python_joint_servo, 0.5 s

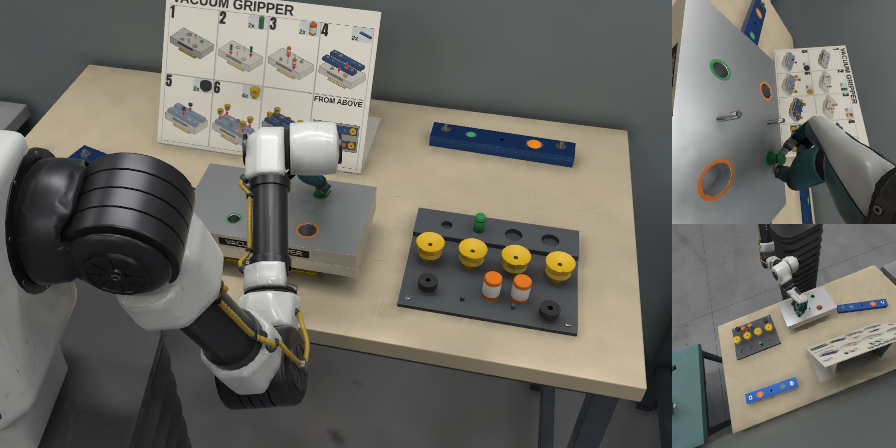R joints 10 14 109 17 -72 -42, 517 -305 116, 31 -35 -88, 79 61 3, 4, tips 15 35 124, 15 62 125, 6 45 63, -10 43 56, -22 42 51. Torso joints 434. Base. Camera -467 -394 938, 73 5 -68, 6 -100 -1
arm.servo_j([0.175, 0.252, 1.901, 0.302, -1.249, -0.726])
arm.gripper.move(0.004)
arm.move_thumb(0.015, 0.035, 0.124)
arm.move_index(0.015, 0.062, 0.125)
arm.move_middle(0.006, 0.045, 0.063)
arm.move_ring(-0.010, 0.043, 0.056)
arm.move_little(-0.022, 0.042, 0.051)
torso.move(0.434)
base.move(0.000, 0.000, 0.000)

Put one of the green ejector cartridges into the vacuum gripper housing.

arm.servo_j([0.164, 0.241, 1.871, 0.296, -1.210, -0.739])
arm.gripper.move(0.000)
arm.move_thumb(0.016, 0.049, 0.120)
arm.move_index(0.017, 0.050, 0.122)
arm.move_ring(-0.011, 0.043, 0.056)
arm.move_little(-0.022, 0.042, 0.050)
